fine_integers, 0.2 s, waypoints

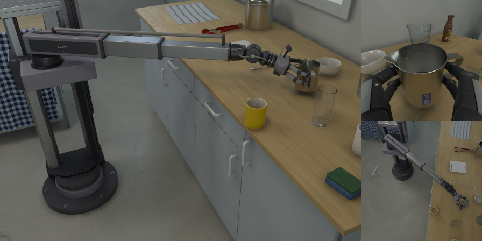R 748 1032 86, 56 77 -31, 81 -59 1, 76, tips 18 -47 147, 18 46 147, -18 47 147, -18 -48 147. Camera 1824 69 792, -78 28 -56, 36 93 -4
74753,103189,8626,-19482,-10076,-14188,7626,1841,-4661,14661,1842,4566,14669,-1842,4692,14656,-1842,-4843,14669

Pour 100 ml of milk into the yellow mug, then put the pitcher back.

74924,106357,8611,-19082,-10416,-13739,6134,1839,-1100,13877,1842,-638,12975,-1842,-617,12964,-1842,731,12874
